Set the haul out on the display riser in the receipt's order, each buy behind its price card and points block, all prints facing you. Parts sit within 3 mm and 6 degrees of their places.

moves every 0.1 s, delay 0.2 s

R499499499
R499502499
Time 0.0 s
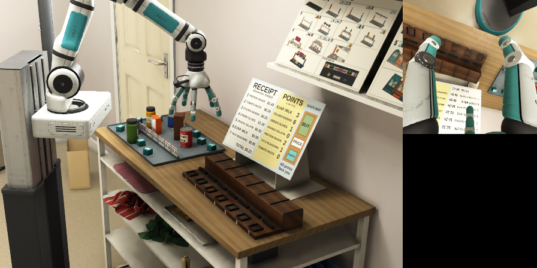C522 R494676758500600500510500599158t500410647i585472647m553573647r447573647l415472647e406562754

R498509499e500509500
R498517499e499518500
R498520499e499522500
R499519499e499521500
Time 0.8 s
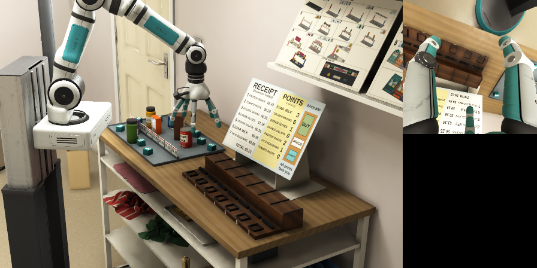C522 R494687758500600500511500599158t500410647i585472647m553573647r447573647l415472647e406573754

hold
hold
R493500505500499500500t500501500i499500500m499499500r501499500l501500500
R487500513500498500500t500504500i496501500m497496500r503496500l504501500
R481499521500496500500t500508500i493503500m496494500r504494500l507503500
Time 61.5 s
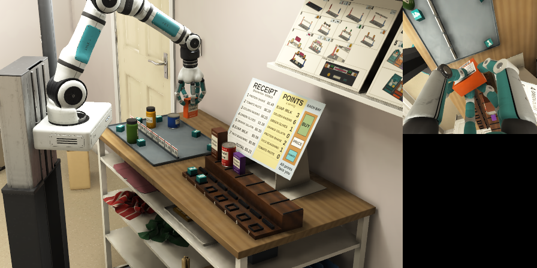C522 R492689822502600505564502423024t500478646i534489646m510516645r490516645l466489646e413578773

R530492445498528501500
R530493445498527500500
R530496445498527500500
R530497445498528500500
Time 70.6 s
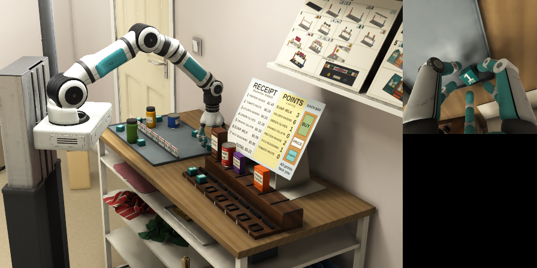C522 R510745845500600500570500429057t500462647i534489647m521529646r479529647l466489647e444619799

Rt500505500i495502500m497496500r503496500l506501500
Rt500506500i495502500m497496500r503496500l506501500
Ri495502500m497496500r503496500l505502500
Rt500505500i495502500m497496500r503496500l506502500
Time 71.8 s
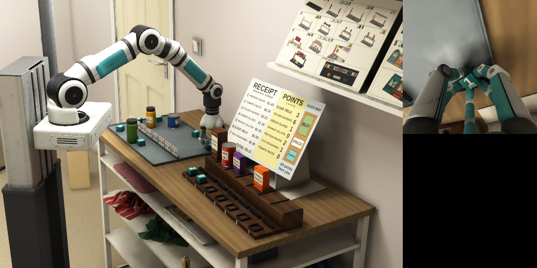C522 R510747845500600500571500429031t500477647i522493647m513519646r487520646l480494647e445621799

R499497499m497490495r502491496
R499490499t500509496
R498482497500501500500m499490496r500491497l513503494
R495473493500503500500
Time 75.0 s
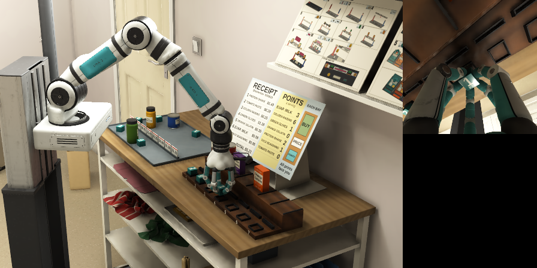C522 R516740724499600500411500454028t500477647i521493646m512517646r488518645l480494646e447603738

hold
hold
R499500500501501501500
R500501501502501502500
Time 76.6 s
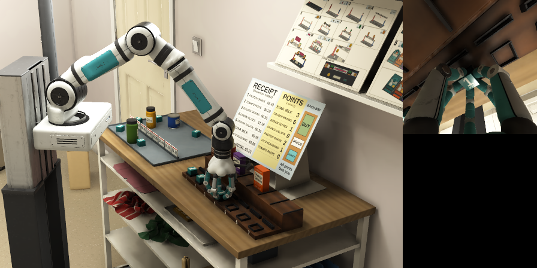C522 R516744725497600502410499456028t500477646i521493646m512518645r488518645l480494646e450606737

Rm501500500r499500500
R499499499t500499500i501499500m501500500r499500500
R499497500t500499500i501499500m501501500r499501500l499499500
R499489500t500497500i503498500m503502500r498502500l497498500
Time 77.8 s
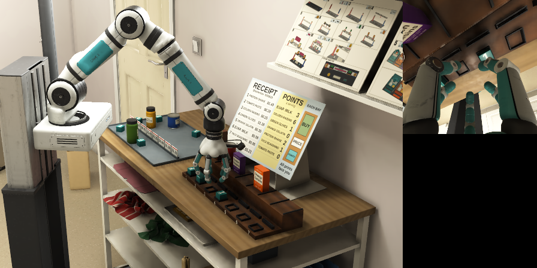C522 R506729740499600502419500442065t500459647i538488647m524533647r477533647l462487647e438591746

R465490553500485500500
R464491553500484500500
R464492553501484500500
R464492553501484500500
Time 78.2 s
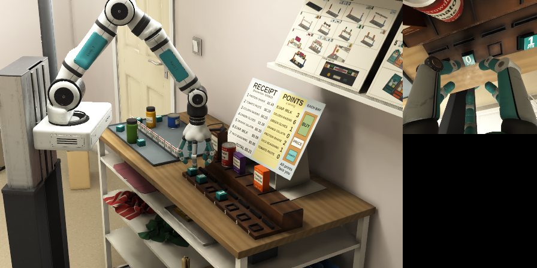C522 R490725764499600501435500424066t500459647i539487647m524533647r476533646l461487647e427583757

R464493554501484500500
R464493554501484500500
R464494554501484500500
R465494554501484500500
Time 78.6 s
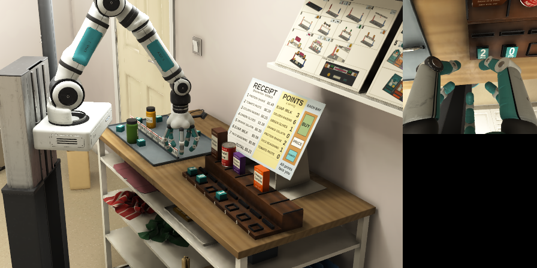C522 R475722788499600501455500411066t500459647i539487647m524533647r476533646l461487647e416578766

R465494553501484500500
R464494554501484500500
R464495554500484501500
R464495554500485501500
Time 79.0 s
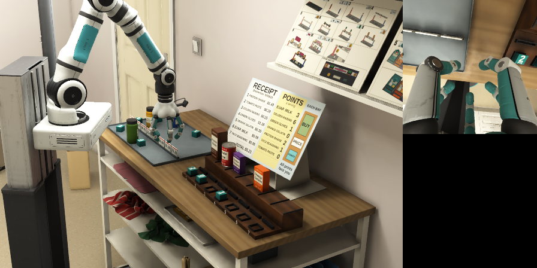C522 R459720812500600501478501402066t500459647i539487647m524533647r476533646l461487647e408577774

R465495555501485500500
R465495554501484500500
R465495554501484501500
R466496552501485501500
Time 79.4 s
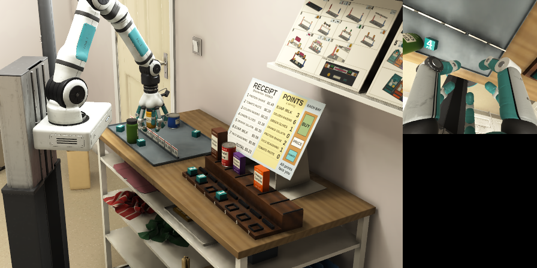C522 R443718836500600500502500400066t500459647i539487647m524533647r476533646l461487647e402578783

R468497549501486500500
R472498544501487500500
R476499538500489501500
R480500531500491501500
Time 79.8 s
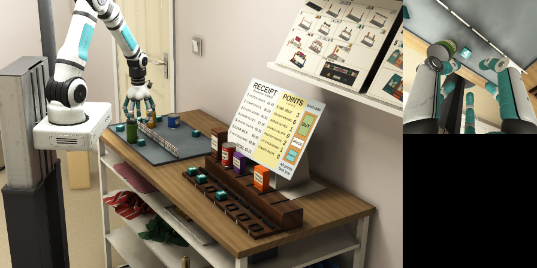C522 R429717857501600500524500403066t500459647i539487647m524533647r476533646l461487647e398581793

R484502524501493500500
R489505516501495500500
R494506509501497500500
R498505503
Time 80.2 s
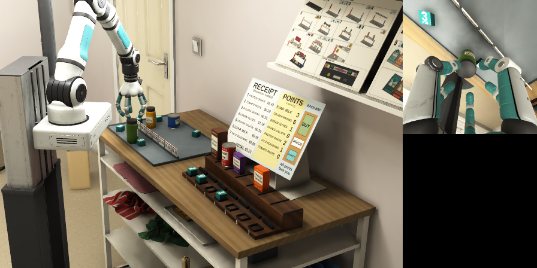C522 R422718868501600500535499406066t500459647i539487647m524533647r476533646l461487647e396584799

R500501500
hold
hold
hold
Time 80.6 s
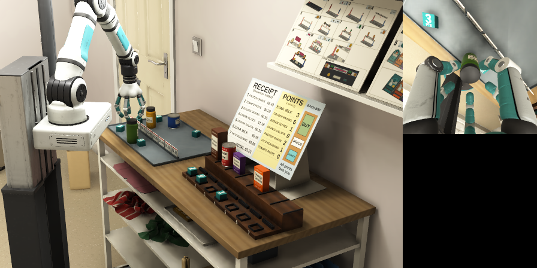C522 R421719869500600500536500407066t500459647i539487647m524533647r476533646l461487647e396585801

hold
R501499498
hold
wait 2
R499504499500499500500t500503500i496501500m498497500r502497500l504501500
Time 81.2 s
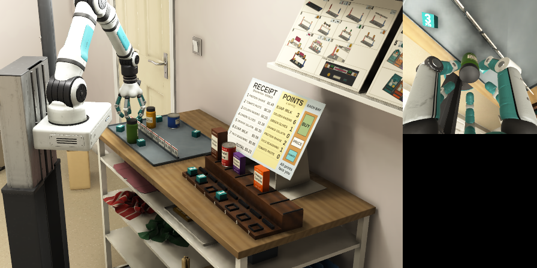C522 R421719869500600500536500407066t500459647i539487647m524533647r476533646l461487647e396585800

R499509499500497501500t500505500i495502500m497495500r503496500l505502500
R499512499t500505500i495502500l505502500
R500514499500499500500t500505500i495502500m497495500r503496500l505502500
R500512499t500505500i495502500m497496500r503496500l505502500
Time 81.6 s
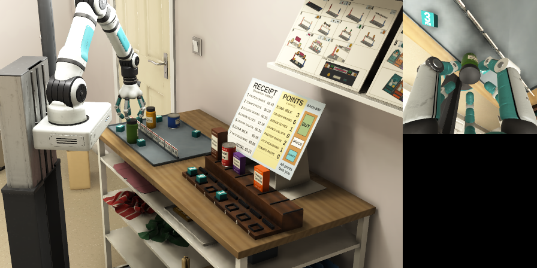C522 R421722869500600500538500408060t500462647i536488647m522530647r478531646l464488647e397586802

R499509499t500505500i495502500m497496500l505502500
R499504499t500502500i494502500m496496500r503496500l506502500
R500501499t500499500i499500500m498498500r503496500l501500500
Rm500499499r501499500
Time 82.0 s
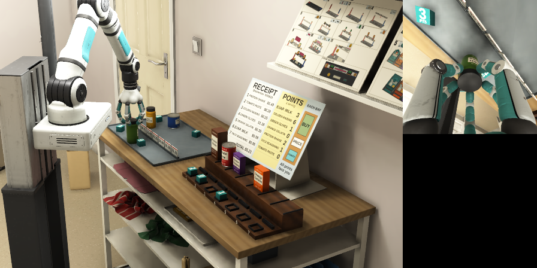C522 R421727869500600500539500408050t500467647i531490647m519526647r481527646l469490647e398588805

Rt500509497i488503495m493491495r505493496l512503495
Rt500517494i478507490m487482490r511484491l522507490
Rt500521490i471510484m483477485r516478486l529510484
Rt500520491i472509485l528509485
Rt500519491m484477486
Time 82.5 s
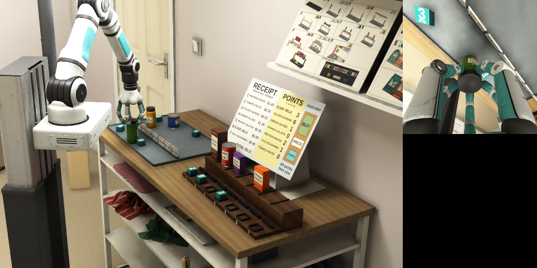C522 R421727869500600500539500408045t500469646i529491646m518525646r482525646l471491647e398589805

hold
R500497498
R500489497500499500500
R502479495500498500500
R506473487500493500500
R512472475500486500500
R520473462500478500500
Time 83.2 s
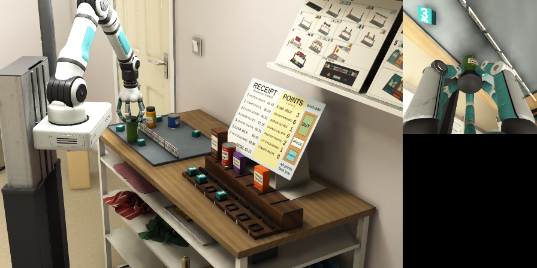C522 R422722868500600500541500409045t500469646i529491646m518525646r482525646l471491647e397584800

R526475452500471500500
R531477446500467500500
R534479444499466500500
R535481444499466500500
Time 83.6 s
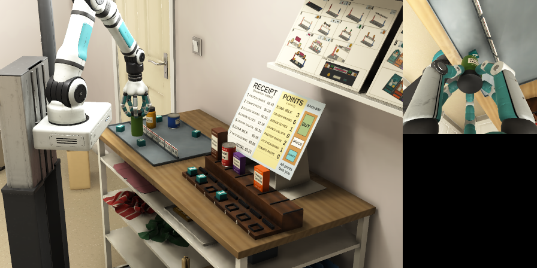C522 R432711850500600501571501430045t500469646i529491646m518525646r482525646l471491647e397576783

R536482446500466499500
R537483447500466499500
R539484448499467499500
R540485449499467499500
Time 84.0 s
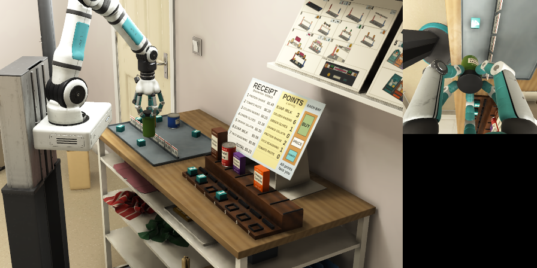C522 R448703826500600501597501475045t500469646i529491646m518525646r482525646l471491647e395572769

R541485449499467500500
R543485449499467500500
R546486450499466499500
R547487450499466499500
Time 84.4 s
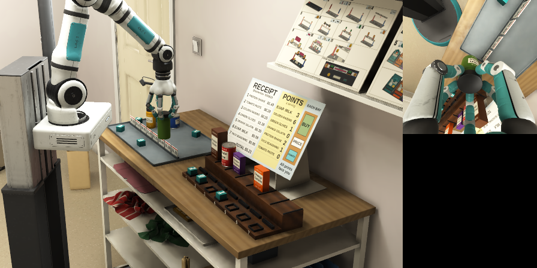C522 R466697804499600501597501525045t500469646i529491646m518525646r482525646l471491647e397571762

R549487449499466499500
R552487449499465499500
R553488450499465499500
R554489451499465499500
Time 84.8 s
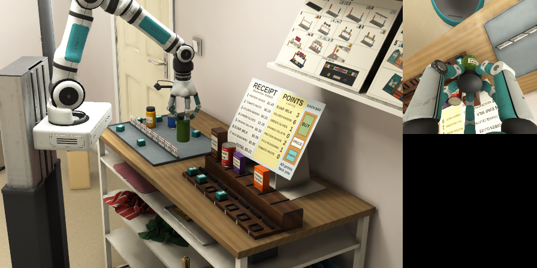C522 R487691783499600501571500570045t500469646i529491646m518525646r482525646l471491647e406573759

R555491452499465499500
R556493453500466499500
R556496454500467499500
R555500456499468499500
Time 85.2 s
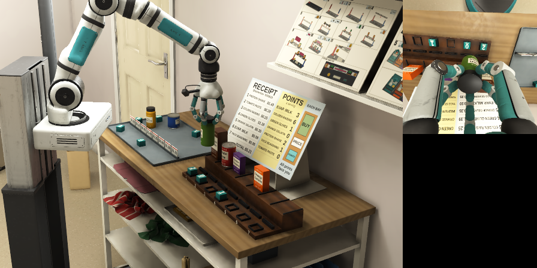C522 R511688762499600500526500597045t500469646i529491646m518525646r482525646l471491647e423580754

R550506462499472499500i473509486m483477486r516479487l527510485
R542512469500476499500
R532520477500482499500
R522527484499488498500
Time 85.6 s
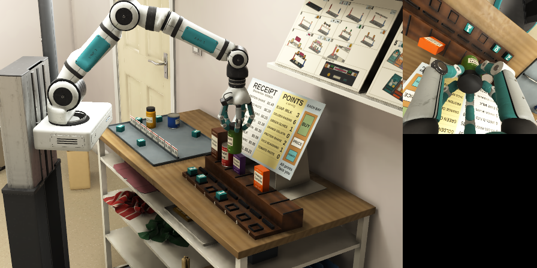C522 R534689744499600500481499598045t500469646i529491646m518525646r482525646l471491647e440594748

R512531491499493499500
R506531496500497499500
R502525499
R500516499
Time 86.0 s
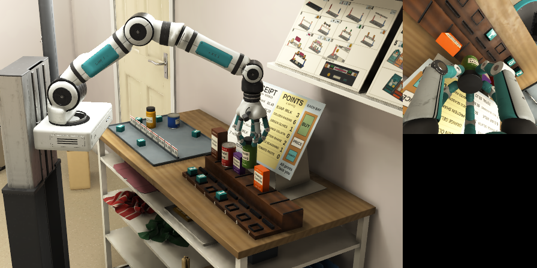C522 R543702738499600500464500593045t500469646i529491646m518525646r482525646l471491646e448603746

R499506499
hold
R498498500
hold
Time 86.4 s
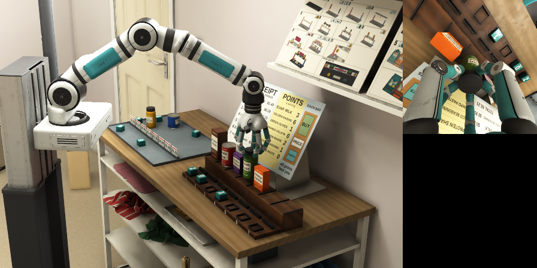C522 R543708738500600500464500593045t500469646i529491646m518525646r482525646l471491646e450605746

R499499500
R498501499
R497503499501500500500
R497505499
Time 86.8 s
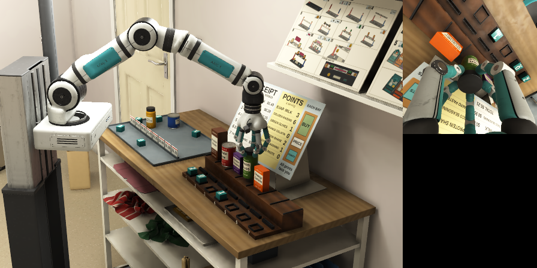C522 R543708738500600500464500593045t500469646i529491646m518525646r482525646l471491646e450605746

R498506499i474510485l527509485
R499504499
R499502499
hold
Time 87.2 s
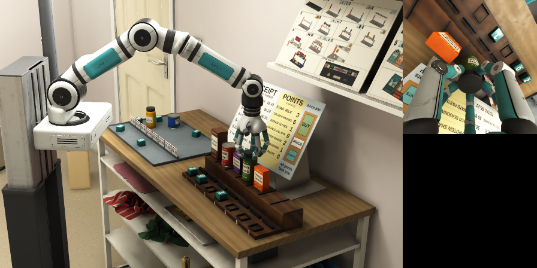C522 R543711738500600501464499593045t500469646i529491646m518525646r482525646l471491646e450605746

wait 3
R498499499
hold
R497499499
hold
hold
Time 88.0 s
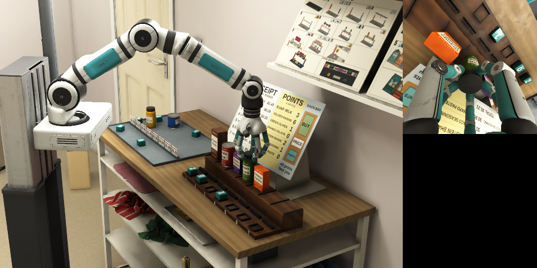C522 R543712738500600501464499593045t500470646i529491646m518525646r482525646l471491646e450605746

hold
R499501499t500512495i482507492m488484492r511486493l518506492
Rt500503499i496502499m497496499r503496499l505502499
Rt500499500i501500500m501500500r500501500l499500500
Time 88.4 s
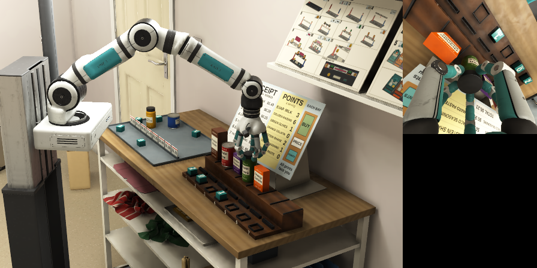C522 R542712738500600501464499593045t500469646i529491646m518525646r482525646l471491646e450605746

R499500499
R498499499t500499499m500500499r500500499
R498497500t500499500i500500499m500500499r500500499l500500499
R498490500t500496500i503499500m502503500r498502500l497499500
R498481502t500492500i508497500m505507500r495506500l492497500
R495473508t500489500i511496500m507509500r493509500l488495499
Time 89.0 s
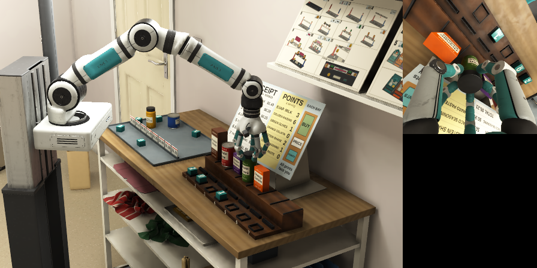C522 R542711738500600501464499593050t500467646i532491647m519527646r481527646l468491647e450605746

R492469515t500490500i510496500m506508500r493509500l489496500
R488469526l493497500
R484473537501500501500m502503500
R479479547
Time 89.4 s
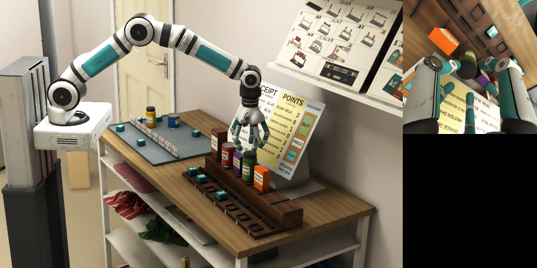C522 R540700743500600501465499594072t500455646i542487647m526535646r474536646l457486646e444598749

R476485553501501501500
R475490556502501501500
R474495557
R474499558501501501500
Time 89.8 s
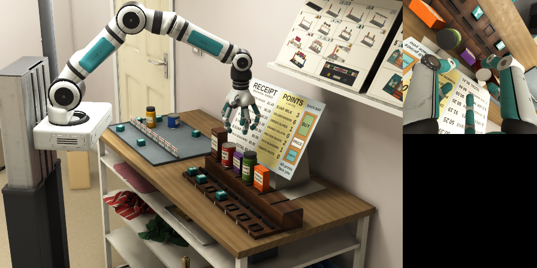C522 R531692765499600502465498594076t500454646i544486647m527537646r473538646l456486647e436590758

R474502558502501501500
R474504558
R474506557502500501500
R475507557
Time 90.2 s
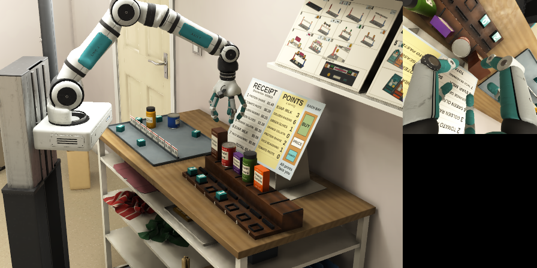C522 R520692791498600504466496594076t500454646i544486647m527537646r473538646l456486647e430586767

R475508557502501501500
R475509557
R475510556502500501500
R475512556502500501500
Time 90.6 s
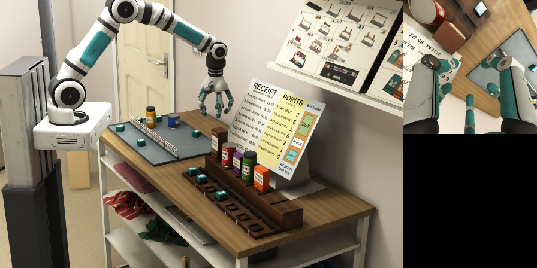C522 R509696817497600505467494594076t500454646i544486647m527537646r473538646l456486647e427587776

R475513556502501501500
R474513556
R475514556
R475515556502501501500
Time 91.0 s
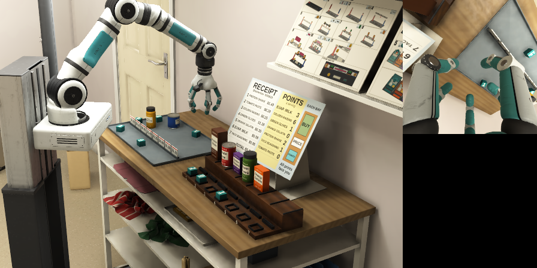C522 R498702843496600507468492595076t500454646i544486647m527537646r473538646l456486647e426591788

R475515556
R475516555502500501500
R475517555502500501500
R475517555
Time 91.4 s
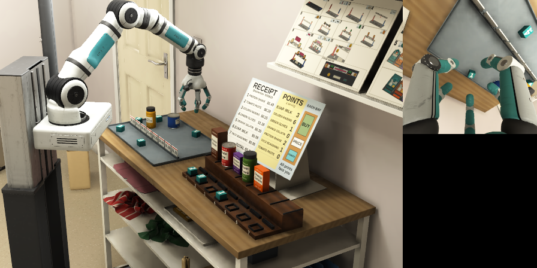C522 R487709868495600508469491595076t500454646i544486647m527537646r473538646l456486647e426600801

R476518554502501500500
R477518552502501501500
R478518549
R480517544502500500500
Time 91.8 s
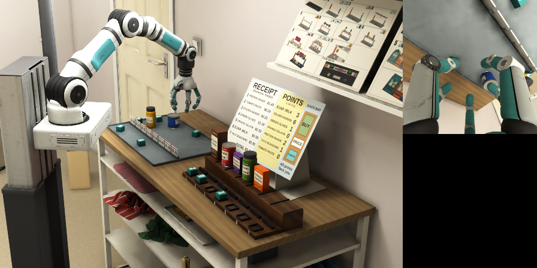C522 R476717893494599509470489595076t500454646i544486647m527537646r473538646l456486647e424613814

R483515537
R486513530
R489512523501501500500
R492510516
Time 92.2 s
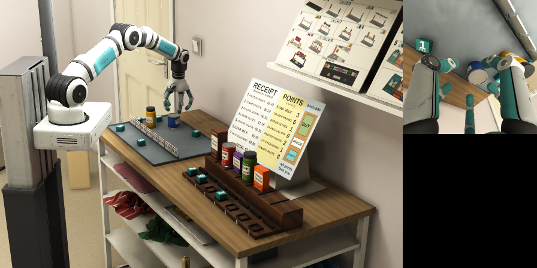C522 R468725911493599510470488595076t500454646i544486647m527537646r473538646l456486647e422627824

R495508510
R497504504501500500500
hold
hold
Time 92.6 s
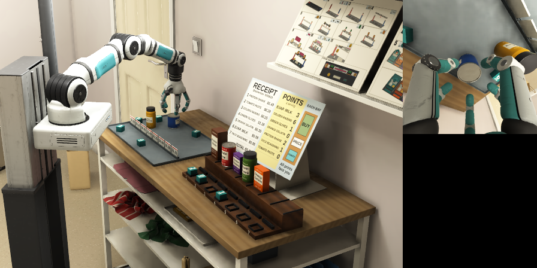C522 R465730918493599511471488595076t500454646i544486647m527537646r473538646l456486647e421635827

hold
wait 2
R499498499
hold
hold
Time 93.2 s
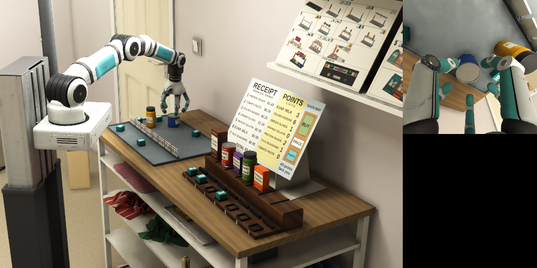C522 R465730918493599511471487595076t500454646i544486647m527537646r473538646l456486647e421634827

hold
R499504499t500503500i496501500m498497500r502498500l503501500
R500511499501499501500t500504500i495501500m497496500r502497500l505502500
R500516499t500504500
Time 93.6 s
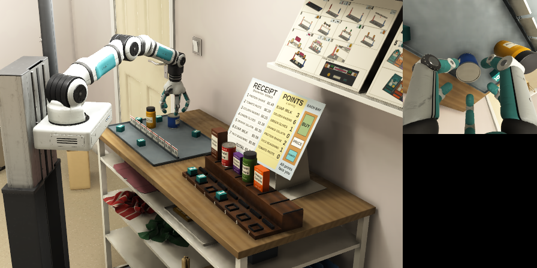C522 R465730919493599511471487595076t500454646i543486647m527537646r473537646l456486647e421635827

R500517499t500504500i495501500m497496500r502497500l505501500
R499514499t500504500i495502500m497496500r502497500l505501500
R499511499t500504500i495502500r502497500l505501500
R499505499t500504500i495502500m497496500r502497500l505502500
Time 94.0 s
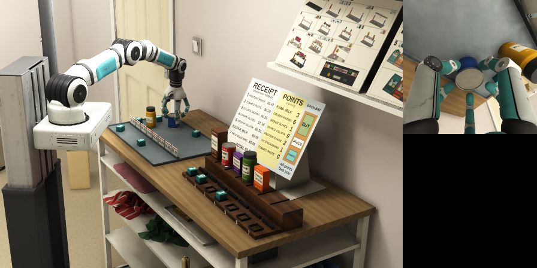C522 R466738919492599512470486595065t500460646i537488647m523532646r475534646l462487647e422640828

Rt500504500i495502500m498496500r502497500l505502500
Rt500504500i499500500m498496500r502497500l505502500
Rt500504501m501500500r502497501l505502500
Rt500499501r502497501l500500499
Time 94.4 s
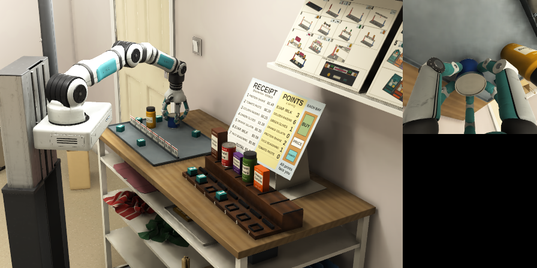C522 R466739919492599512471486595057t500464647i535489647m521529647r478530646l467489647e422641828

Rt500499500r502497501
Rr503496500
Rt500503499i497501499m498499499r501498499l502500499
Rt500511497i487504495m492490496r507490495l512504496
Rt500518493i478507490m486482491r513482490l522507491
R499497498t500521491i472509486m484477487r517477486l527509487
R498492495500501500500i473509487r517477486
R499486490500502500500
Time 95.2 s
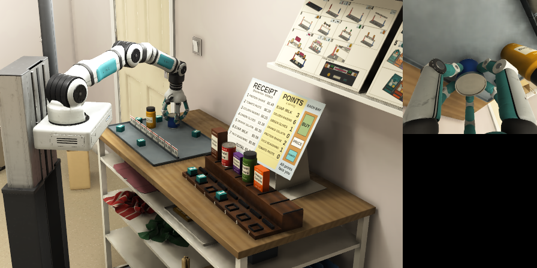C522 R466740919492599512471486595052t500466646i533489646m520528646r480527646l469490646e422641828

R499483480499505500500
R499482469499509500500
R500481458499512500500
R501481450498514500500
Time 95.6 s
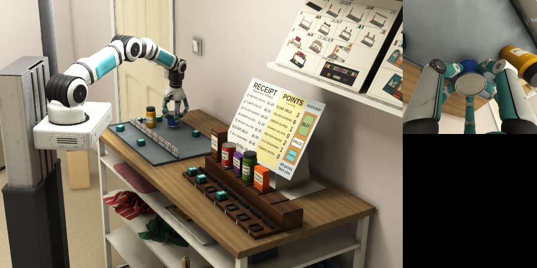C522 R466735913493599512476487596052t500466646i533489646m521528646r480527646l469490646e422627824

R502482443497516501500
R504482438497517501500
R506482436497518500500
R507482436497519500500
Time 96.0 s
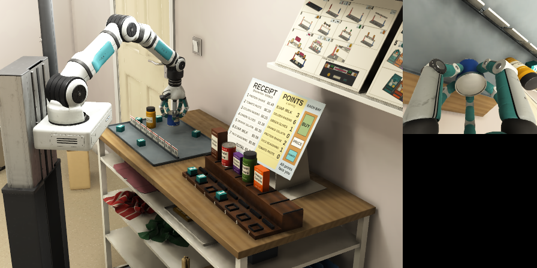C522 R467727890495599511499489599052t500466646i533489646m521528646r480527646l469490646e421606811

R508482436497519500500
R510482437497518500500
R512483437498519500500
R514483437498519500500
